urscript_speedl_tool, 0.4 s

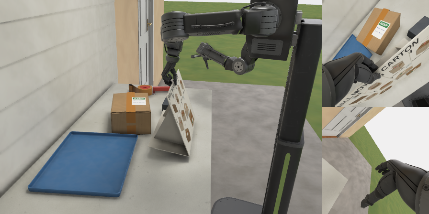R 326 491 1896, 32 89 31, 19 -39 90, 81, tips 13 -10 103, 18 89 104, 4 89 105, -11 90 102, -24 88 86. L 72 448 1328, 48 87 -9, 86 -49 -16, 0, tips 12 -36 104, 19 -46 105, 5 -46 104, -9 -36 47, -18 -35 43. Base. Camera 746, 1 40 92, 100 -1 0

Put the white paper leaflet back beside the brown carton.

speedl(in_tool([0.000, 0.001, 0.001, 0.00, 0.00, 0.00]), a=5) # right
rq_move(0) # right
set_thumb([0.000, 0.000, 0.000]) # right
set_index([0.000, 0.000, 0.000]) # right
set_middle([0.000, 0.000, 0.000]) # right
set_ring([0.000, 0.000, 0.000]) # right
set_little([0.000, 0.000, 0.000]) # right
speedl(in_tool([0.022, -0.004, -0.001, -0.01, -0.01, -0.02]), a=5) # left
rq_move(255) # left
set_thumb([0.000, 0.000, 0.000]) # left
set_index([0.000, 0.000, 0.000]) # left
set_middle([0.000, 0.000, 0.000]) # left
set_ring([0.000, 0.000, 0.000]) # left
set_little([0.000, 0.000, 0.000]) # left
set_base([0.000, 0.000, 0.000])
